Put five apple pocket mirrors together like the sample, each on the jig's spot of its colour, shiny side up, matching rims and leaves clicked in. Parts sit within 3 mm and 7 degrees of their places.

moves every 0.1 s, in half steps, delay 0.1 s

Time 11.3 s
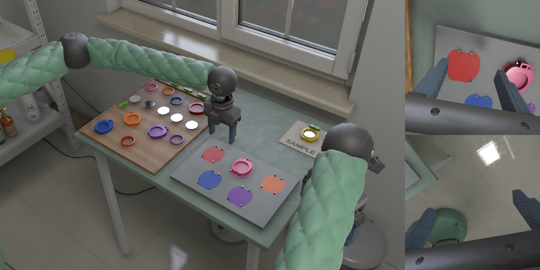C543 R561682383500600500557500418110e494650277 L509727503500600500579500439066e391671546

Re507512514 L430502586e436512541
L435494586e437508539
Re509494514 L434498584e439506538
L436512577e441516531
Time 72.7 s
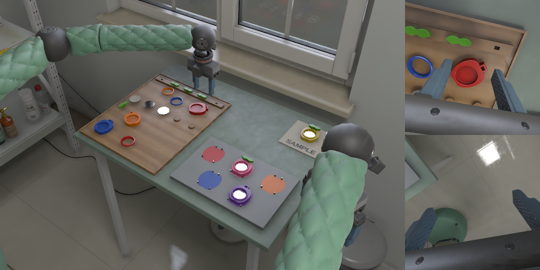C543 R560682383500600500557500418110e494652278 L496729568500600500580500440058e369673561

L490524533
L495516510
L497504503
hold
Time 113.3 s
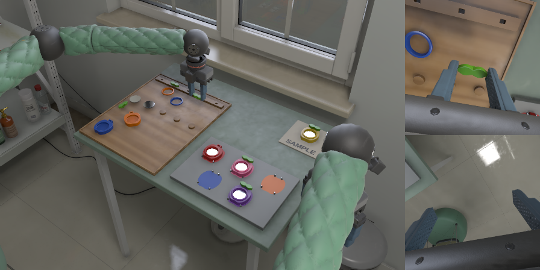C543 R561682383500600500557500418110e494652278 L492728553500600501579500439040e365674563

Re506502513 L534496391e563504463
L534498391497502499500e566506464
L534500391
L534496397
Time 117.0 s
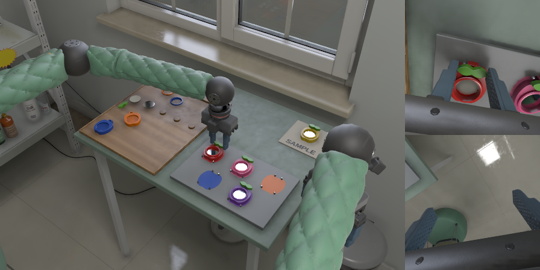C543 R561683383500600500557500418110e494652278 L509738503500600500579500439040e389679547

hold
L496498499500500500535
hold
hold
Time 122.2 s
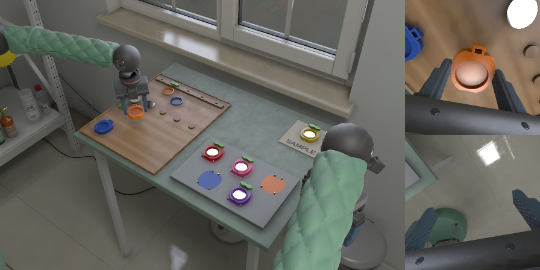C543 R560682383500600500557500418110e494652278 L438730539500600500598500521059e317675575

L590494435500518500500e618500480
L590496437499522498500
L590496435499526498500
L588496436499526498500
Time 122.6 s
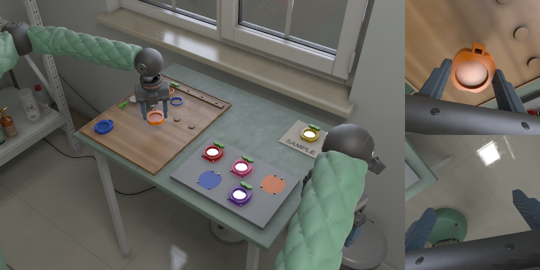C543 R561683383500600500557500418110e494653278 L457728526499600500600501509059e339674572

L590496435499526498500e613504459
Re506498513 L590498437501524497500e611500453
L591498434501524497500e613504448
Re507510514 L588502436500526500500e607510444
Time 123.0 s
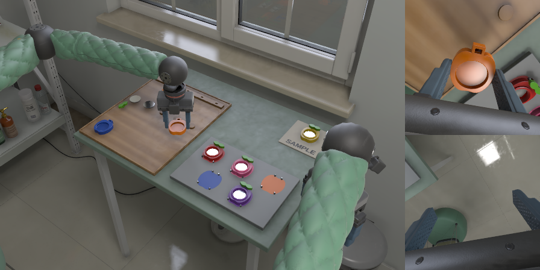C543 R561682383500600500557500418110e494651278 L477727512500600500600500490059e361673564

L588494437500526500500e606500440
L588498436499524498500e603506437
Re506500513 L590492437499524498500
L588496437501526497500
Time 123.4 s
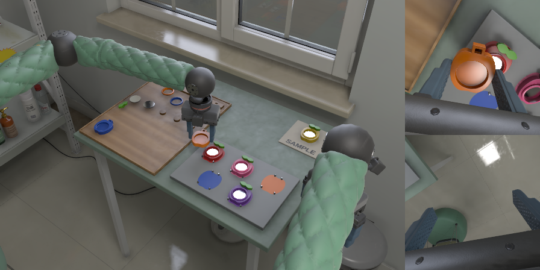C543 R561682383500600500557500418110e494653278 L497728498499600500596500472059e382673553

L590494435501526497500
L590500435499524498500
L592498436500524500500
L591498434502524499500
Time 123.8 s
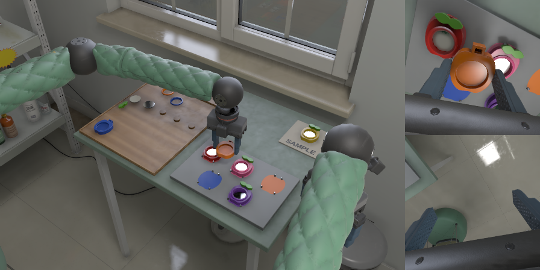C543 R560682383500600500557500418110e494652278 L516727485500600500589500455059e401673538

L590498435501520497500e590504393
L588500437499516498500e584502388
L583510441499512498500
L570524450
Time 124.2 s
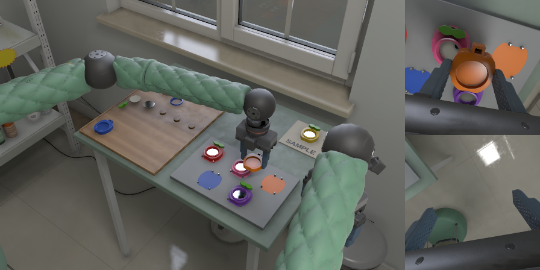C543 R561682383500600500557500418110e494652278 L536728471499600500581501442059e418672518

L546530467501502497500
L519528487
L502516499
hold
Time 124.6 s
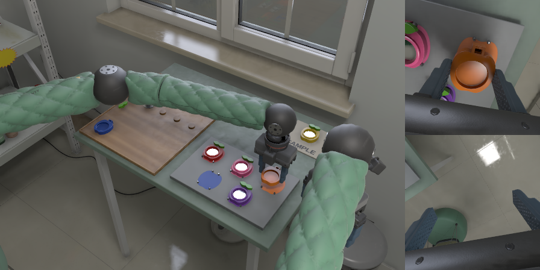C543 R561682383500600500557500418110e494653278 L547734463500600500580501440059e426676504

hold
hold
L502500499
L506506500500502500500
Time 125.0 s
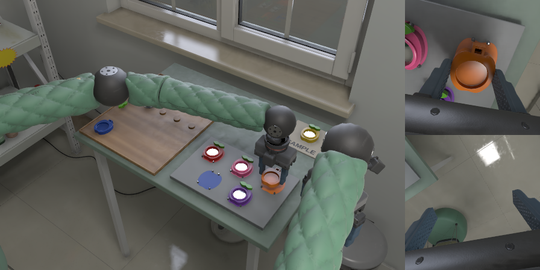C543 R560682383500600500557500418110e494653278 L547735463500600500580500440059e426677504

L504516501
L500522500
L498520501
L498514501
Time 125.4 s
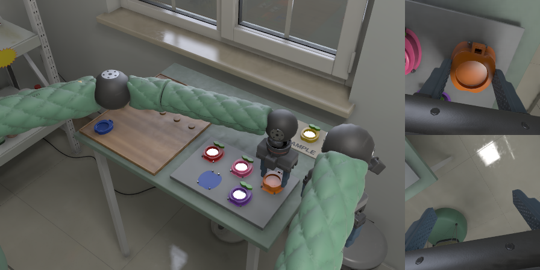C543 R561682383500600500557500418110e494653278 L548739463500600500579500439059e427679502

L498506501
hold
hold
L497498499500500500510
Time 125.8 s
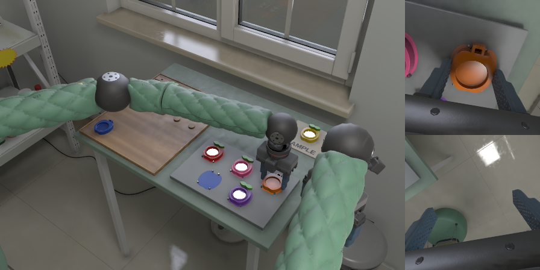C543 R560682383500600500557500418110e494653278 L549741463500600500579500439059e427680502

L497498499500500500508
hold
hold
L493480505
L488452508
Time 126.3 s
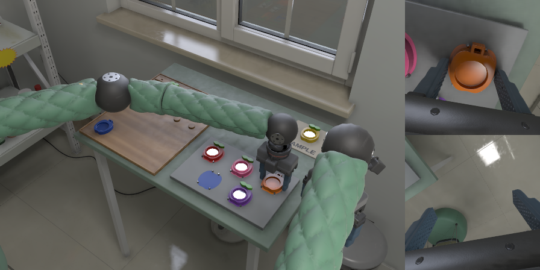C543 R561682383500600500557500418110e494653278 L549741463500600501579501439067e427680502

L472434524
L450436545e474474547
L429452569e454480575
L419472577e442494584
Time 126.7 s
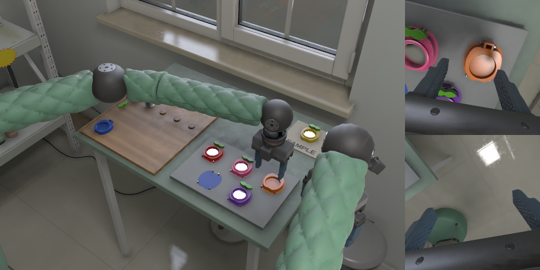C543 R560682383500600500557500418110e494653278 L544731468500600501579500439067e423675510

L416490580498500501500e443512579
L416498580e440512576
L416500580e435510574
L416498580
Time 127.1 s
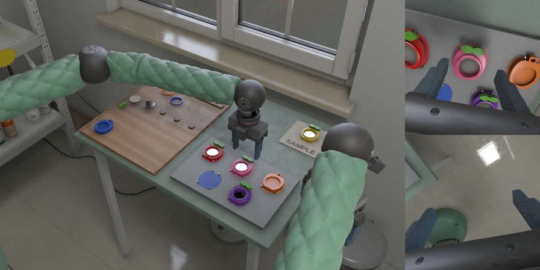C543 R560682383500600500557500418110e494653278 L527727485501600500579500439067e408673531

L416496580
L416498580e430510560
L414498581e427506557
L417496578
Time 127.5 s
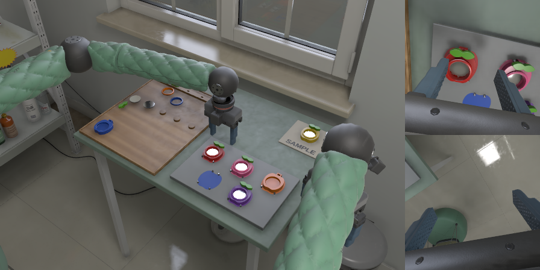C543 R560682383500600500557500418110e494653278 L509728502500600500579500439067e390674547

L418498580
L416500580e423508546
L414498581e421502542
Re506498511 L417496578e422504538
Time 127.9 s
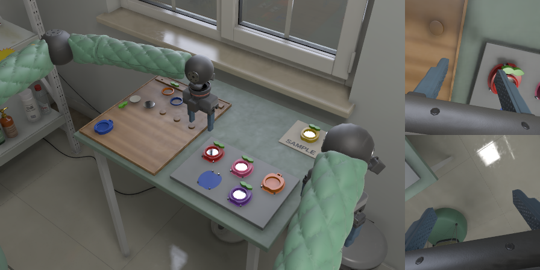C543 R560682383500600500557500418110e494653278 L492728519500600500579500439067e371675559

L416498580e423504535
L416500580
L418492581
L417498578
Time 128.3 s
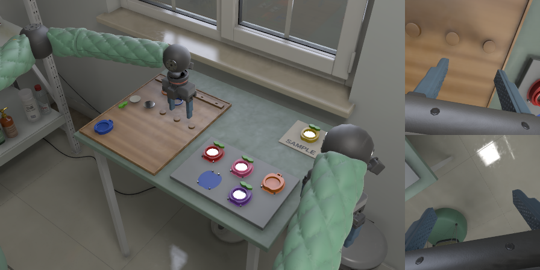C543 R561682383500600500557500418110e494654278 L474727536500600500579500439067e351674568

L416498580e421504521
L416498580e419500518
Re506498513 L419502577e424504512
L423514571e434508510
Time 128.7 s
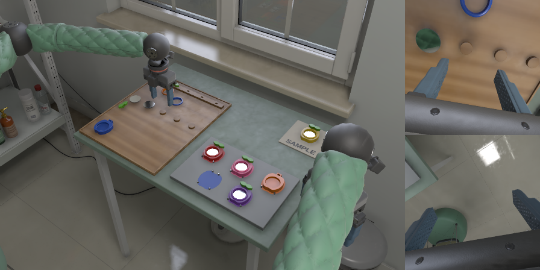C543 R560682383500600500557500418110e494652278 L457727552500600500579500439067e332674574

L439524557
L464520536
L482522515
hold
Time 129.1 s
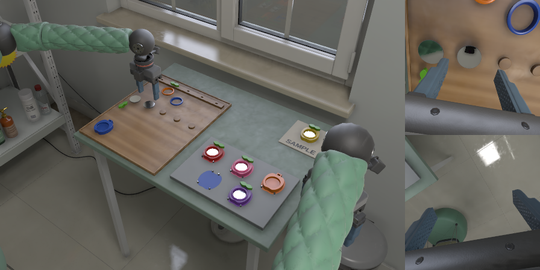C543 R560682383500600500557500418110e494653278 L445732564500600500579500439067e318676575

L498500501
hold
hold
L497510499500500500488
L499524496
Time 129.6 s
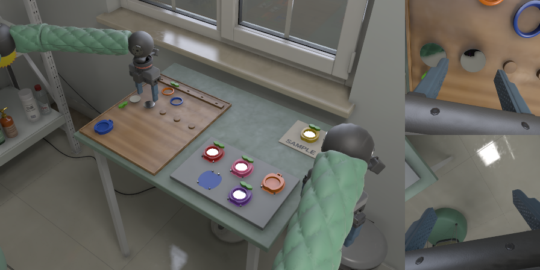C543 R560682383500600500557500418110e494653278 L444733565500600500579500439067e318676575

L497532499
L498532501
L498528501
L497518499
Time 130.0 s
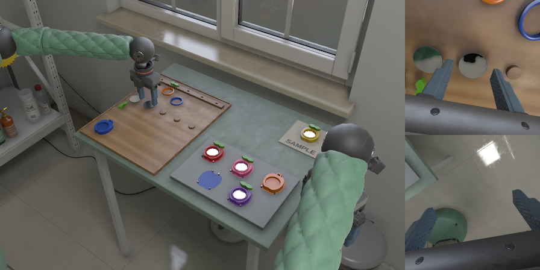C543 R560682383500600500557500418110e494653278 L444740565500600500579500439055e318679575

L497508499
hold
hold
hold
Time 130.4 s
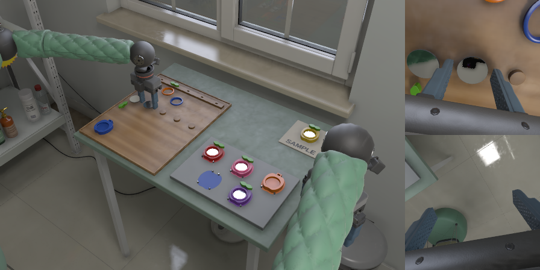C543 R560682383500600500557500418110e494653278 L444742564500600500579500439055e318680575

L498498501500500500484
hold
hold
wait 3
L501468496
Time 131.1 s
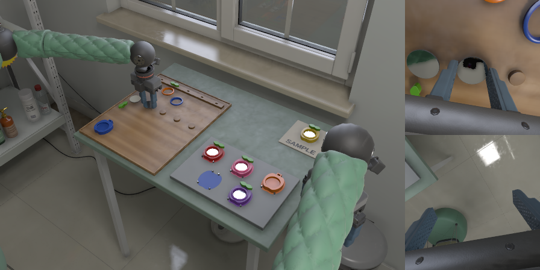C543 R560682383500600500557500418110e494653278 L444743564500600500579500439042e318680575

L509438488e521476499
L531424468
L553436446
L572456428
